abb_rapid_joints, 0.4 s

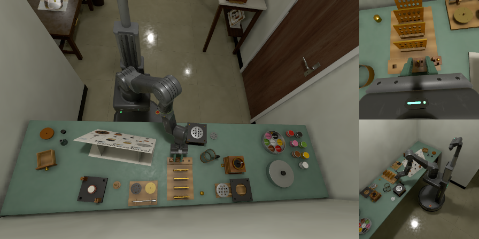R joints -41 56 103 -109 26 147, 542 318 869, 62 -2 -79, -3 -100 0, 34. Torso joints 512. Base. Camera 700 159 2003, -37 15 -92, 5 99 14
MoveAbsJ [-40.5,55.7,103.0,-109.0,26.0,146.7], vmax, fine, tool0;
g_MoveTo 33.5;
Set_torso [512.0];
Set_base [0.0,0.0,0.0];

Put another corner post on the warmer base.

MoveAbsJ [-40.2,55.6,103.0,-109.8,25.8,146.7], vmax, fine, tool0;
g_MoveTo 0.0;
